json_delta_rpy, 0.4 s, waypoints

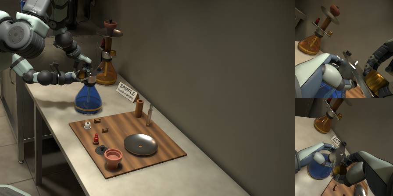R 410 -229 202, 0 0 -100, 86 -51 0, 23, tips 13 18 104, 21 54 105, 5 53 105, -8 36 47. L 468 -235 156, -1 -100 1, -100 1 -1, 50, tips 13 -7 104, 18 -69 106, 4 -69 105, -10 -67 103. Base. Camera -750 -937 834, 84 28 -46, 39 -91 15

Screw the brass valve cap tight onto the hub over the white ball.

{"right": {"position": {"x": 0.1, "y": -0.9, "z": 0.4}, "rotation": {"roll": 0.0, "pitch": -0.5, "yaw": -48.3}, "grip": 0.10, "thumb": {"thumb_x": 2.5, "thumb_y": 22.6, "thumb_z": -6.3}, "index": {"index_x": -2.6, "index_y": -10.4, "index_z": -4.3}, "middle": {"middle_x": 0.3, "middle_y": -9.3, "middle_z": -4.8}, "ring": {"ring_x": 0.0, "ring_y": 0.0, "ring_z": -0.1}}, "left": {"position": {"x": -0.2, "y": 0.9, "z": -5.5}, "rotation": {"roll": 0.7, "pitch": 0.6, "yaw": 0.0}, "grip": 0.44, "thumb": {"thumb_x": 0.5, "thumb_y": -37.6, "thumb_z": -9.0}, "index": {"index_x": -1.6, "index_y": 19.4, "index_z": -3.1}, "middle": {"middle_x": -0.2, "middle_y": 11.9, "middle_z": -2.9}, "ring": {"ring_x": 0.0, "ring_y": 5.0, "ring_z": -0.5}}, "base": {"forward": 0.1, "left": 0.2, "turn_left": 0.0}}
